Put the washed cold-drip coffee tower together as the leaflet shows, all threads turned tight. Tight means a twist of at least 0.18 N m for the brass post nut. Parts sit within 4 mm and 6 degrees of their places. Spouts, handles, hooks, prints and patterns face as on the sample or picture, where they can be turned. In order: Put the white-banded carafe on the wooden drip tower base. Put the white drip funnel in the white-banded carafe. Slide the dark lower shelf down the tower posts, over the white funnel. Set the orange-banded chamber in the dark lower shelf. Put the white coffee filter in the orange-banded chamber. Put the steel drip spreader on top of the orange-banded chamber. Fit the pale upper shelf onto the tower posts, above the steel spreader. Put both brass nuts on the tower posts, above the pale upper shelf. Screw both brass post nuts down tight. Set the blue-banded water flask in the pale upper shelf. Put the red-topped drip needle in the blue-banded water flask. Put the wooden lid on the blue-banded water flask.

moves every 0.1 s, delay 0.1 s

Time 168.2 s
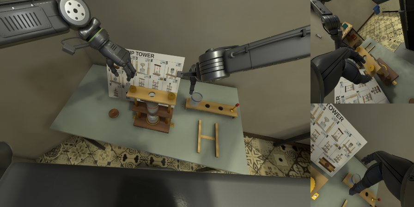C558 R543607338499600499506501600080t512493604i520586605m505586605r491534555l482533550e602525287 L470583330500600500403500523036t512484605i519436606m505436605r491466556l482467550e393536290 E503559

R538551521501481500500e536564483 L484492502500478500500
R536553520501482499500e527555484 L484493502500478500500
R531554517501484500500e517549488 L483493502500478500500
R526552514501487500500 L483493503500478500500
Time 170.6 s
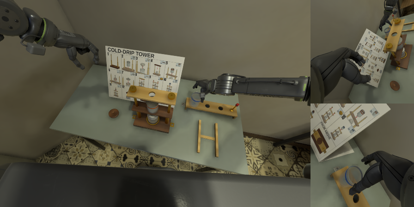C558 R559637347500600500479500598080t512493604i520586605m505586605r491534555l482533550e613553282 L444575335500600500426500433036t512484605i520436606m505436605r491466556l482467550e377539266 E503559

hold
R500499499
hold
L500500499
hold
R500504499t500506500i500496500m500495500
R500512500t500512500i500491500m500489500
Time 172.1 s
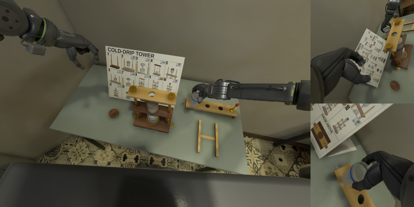C558 R559645347500600500479500598053t513508604i520573606m505573605r491534554l482533549e611558283 L444575335500600500426500433036t512484605i520436606m505436605r491466556l482467550e377539266 E503559

Rt501518498i499492500m500490499l501500498
Rt501517498r500500498
Rr500500498l500500498
Rr500500498l500500498
R501499499
R501491499r500500498l500500498
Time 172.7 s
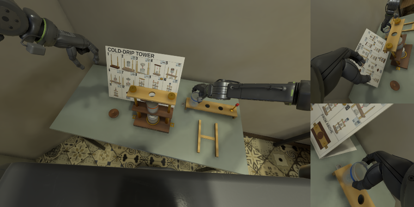C558 R559645347500600500479500598053t513508604i520573606m505573605r492534551l482533546e611558283 L444575335500600500426500433036t512484605i520436606m505436605r491466556l482467550e377539266 E503559

R500480499
R496463498e505477497
R490450496t500517498m500490498r500501498l500501499e505469498
R482442493e502467498 Le501500502
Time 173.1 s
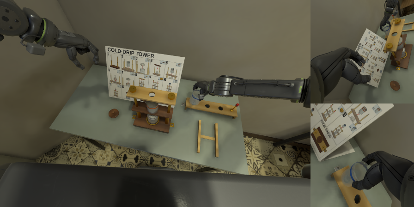C558 R557635347500600500479500598053t513508604i520573606m505573605r492534549l482533544e612552282 L444575335500600500426500433036t512484605i520436606m505436605r491466556l482467550e377539265 E503558

R475441490e501469499
R470441489e497471502
R467442488e493471505
R464444487e489471508
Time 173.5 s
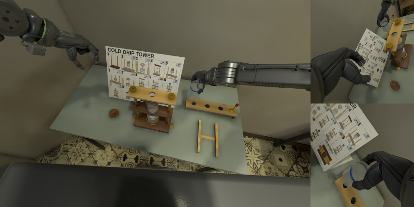C558 R548615344500600500479500598053t513508604i520573606m505573605r492534548l482534544e612542282 L444575335500600500426500433036t512484605i520436606m505436605r491466556l482467550e377539266 E503558

R462446485e485471510
R460447485e483470511
R460448484e479470512
R459449483e476469512
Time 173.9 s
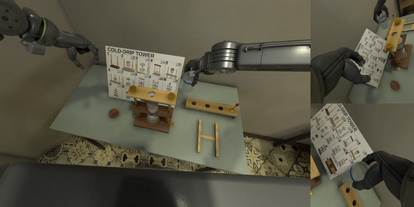C558 R535596339500600500479500598053t513508604i520573606m505573605r492534548l482534544e607532286 L444575335500600500426500433036t512484605i520436606m505436605r491466556l482467550e377539266 E503559

R457451482e473469513
R455454481e469470513
R453458480e465470513
R450464477e461472513
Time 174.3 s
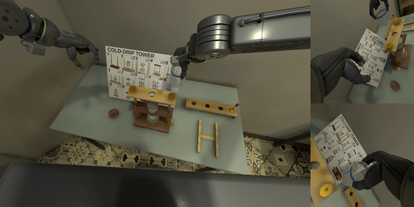C558 R517578332500600500479500598053t513508604i520573606m505573605r492534548l482534544e596521290 L444575335500600500426500433036t512484605i520436606m505436605r491466556l482467550e377539266 E503559

R448472474e455469511 Le500496501
R451488472e452471510
R458504473e455480510
R472516480e467494510
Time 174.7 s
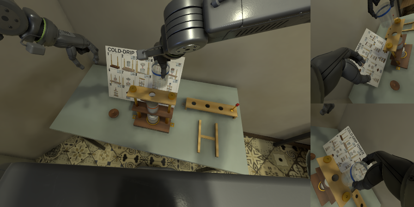C558 R502575325501600500479500598053t513508604i520573606m505573605r492534548l482534544e581511294 L444575335500600500426500433036t512484605i520436606m505436605r491466556l482467550e377538265 E503558

R485520488
R495514495 L502499499
R500507498
hold
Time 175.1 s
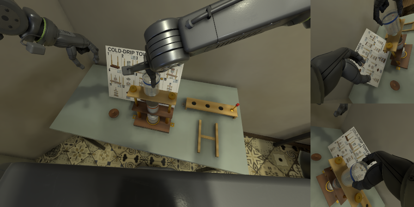C558 R498580322500600500479500598053t513508604i520573606m505573605r492534548l482534544e575512296 L445575335500600500426500433036t512484605i520436606m505436605r491466556l482467550e377538265 E503559

hold
hold
hold
R502501500
R502503500
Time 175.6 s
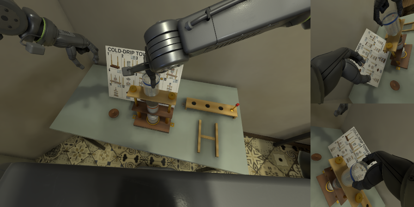C558 R498580322500600500479500598053t513508604i520573606m505573605r492534548l482534544e576512297 L444574335500600500426500433036t512484605i520436606m505436605r491466556l482467550e377538265 E503559

R502508500
R502513499
R501515499
R501514498
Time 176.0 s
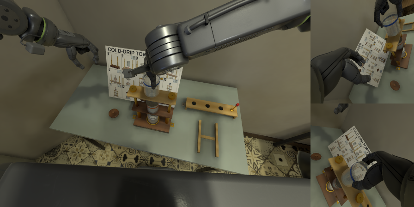C558 R498583323500600500479500598053t513508604i520573606m505573605r492534548l482534544e575514298 L444574335500600500426500433036t512484605i520436606m505436605r491466556l482467550e377538265 E503559

R501509499
hold
Rt499517498r500501499l500501499
hold
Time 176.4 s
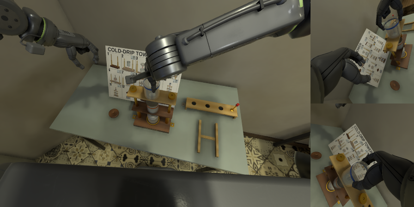C558 R498586323500600500479500598053t513508604i520573606m505573605r492534548l482534544e575516299 L444575335500600500426500433036t512484605i520436606m505436605r491466556l482467550e377538265 E503559

hold
hold
hold
R502500499
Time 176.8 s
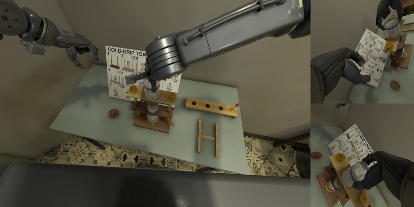C558 R498586323500600500479500598053t511508604i520573606m505573605r492535547l482535543e575516299 L444575335500600500426500433036t512484605i520436606m505436605r491466556l482467550e377538265 E503559

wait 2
Rt500509500i500496500m500495500
Rt501500500i500499500m500499500
Rt500499500i500501500m500501500
Rt500499500i500502500m500502500
Rt500499500i500503500m500502500
R501499498t500498500i500503500m500503500
R501495498t500492500i500506500m500506500r500500502l500499503
R501489499t501493500i500504500m500504500r500499503
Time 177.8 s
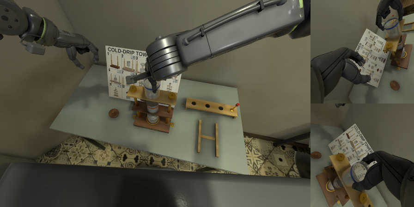C558 R498586323500600500479500598059t511505604i520577606m505577605r492535547l482535543e575516299 L444575335500600500426500433036t512484605i520436606m505436605r491466556l482467550e377538265 E503559

R501481499i500502500r500499506l501498505
R501476499l500500503e504487492
R501476499l500500503e503487492
R501480499r500500502e503490493
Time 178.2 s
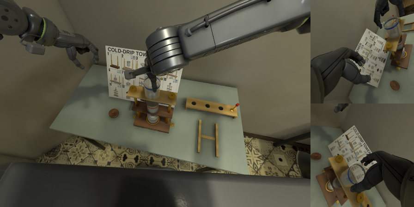C558 R498580323500600500479500598069t512499604i520580606m505580605r492534553l482533547e576512296 L444575335500600500426500433036t512484605i520436606m505436605r491466556l482467550e377538265 E503559

Rr500500502e502494496
Rl501499502
R501498498r500500502
hold
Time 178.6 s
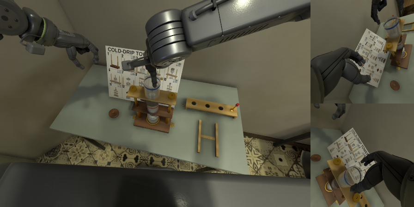C558 R498577323500600500479500598069t512499604i520580606m505580605r492534555l482533550e577510295 L444575335500600500426500433036t512484605i520436606m505436605r491466556l482467550e377538265 E503559

hold
hold
R503490499t500506500i500496500m500495500 L500508498i500501500m500501500
R507482500t500512500i500491500m500489500 L500519498
R521478502t500512500i500490500m500488500 L499535498500501500500
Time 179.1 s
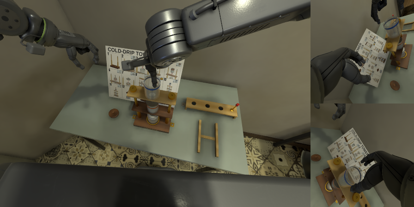C558 R499575322500600500479500598064t512501604i520578606m505578605r492534556l482533550e578509294 L444576335500600500426500433035t512485605i519437606m505437605r491466556l482467550e377539265 E503559

R536481504t500512500i500490500m500488500 L498546498500502500500t500499500
R551491506t500510500i500490500 L498555498500503500500
R560502507t500503500i500494500m500495500e555515475 L498559498500503500500
R564512507t500503500i500494500m500496500e555521472 L498561498500504500500
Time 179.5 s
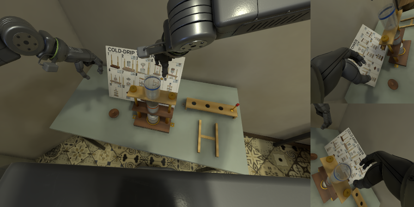C558 R511570324500600500479500598037t512515605i520565606m505564605r492534556l482533550e593511287 L443592335500600500424500435034t512484605i519437606m505437605r491466556l482467550e377543265 E503559

R563518506t500499500m500499500e552525470 L497562498500504500500
R561523506t501506499i499495499m500496499r500500499l500500499e549531470 L497562498500504500500
R560526506t500499500i500499500m500499500r500499500l500501500e545532468 L496562498501504500500
R560529506t500506499i500497499m500496499r500500499l500500499e541533466 L497562498501504500500
